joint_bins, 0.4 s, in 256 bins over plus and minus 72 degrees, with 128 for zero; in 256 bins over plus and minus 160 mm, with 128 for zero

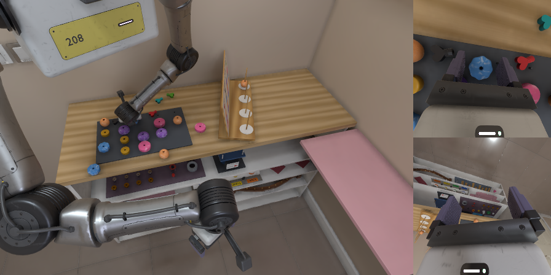R joints 43 14 -63 82 44 -93 55, 506 -43 1082, 0 0 -100, 0 -100 0, 94. L joints -17 20 -87 85 21 -86 57, -197 106 881, -59 31 -74, 46 89 0, 63. Torso joints 662. Base. Camera 630 -195 1679, -46 45 -76, 69 73 1

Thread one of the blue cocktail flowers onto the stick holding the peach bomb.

128 128 128 128 128 128 128 255 128 127 128 125 128 130 127 124 128 128 128 128
